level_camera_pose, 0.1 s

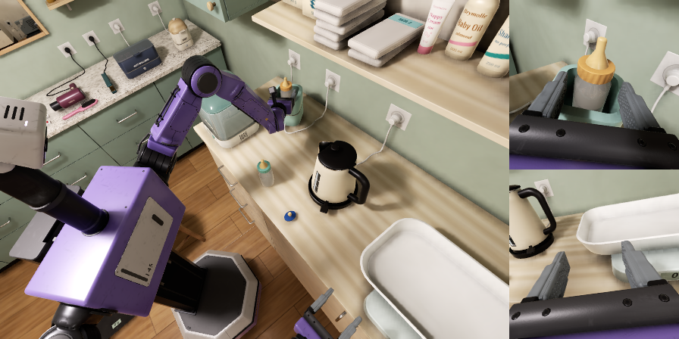R 89 734 77, 75 18 64, 65 0 -76, 72. L 6 700 878, 25 17 95, 97 0 -26, 70. Camera 878, -14 81 57, 98 18 0
R522683269575518564565500424072 L501675470525517595597500474070

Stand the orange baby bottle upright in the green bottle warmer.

L498667458525517595597500475070
